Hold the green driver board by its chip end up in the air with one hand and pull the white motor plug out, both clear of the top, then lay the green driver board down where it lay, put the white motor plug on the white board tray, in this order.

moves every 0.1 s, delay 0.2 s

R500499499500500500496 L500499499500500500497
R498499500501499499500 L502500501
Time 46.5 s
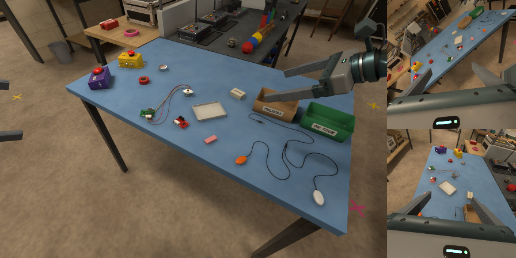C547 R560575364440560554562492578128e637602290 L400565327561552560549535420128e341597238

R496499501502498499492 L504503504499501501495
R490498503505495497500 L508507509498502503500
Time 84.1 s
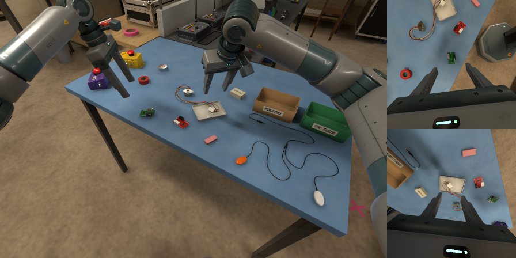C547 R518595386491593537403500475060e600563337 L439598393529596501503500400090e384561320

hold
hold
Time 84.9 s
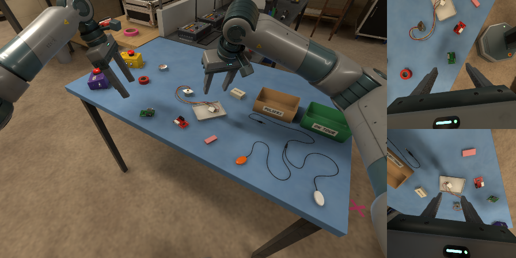C547 R518595386491593537403500475060e600563337 L439598393529596501503500400090e384561320

hold
hold
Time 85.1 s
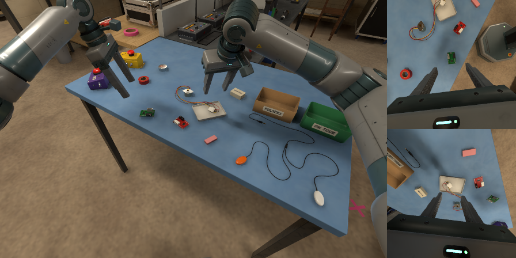C547 R518595386491593537403500475060e600563337 L439598393529596501503500400090e384561320

done
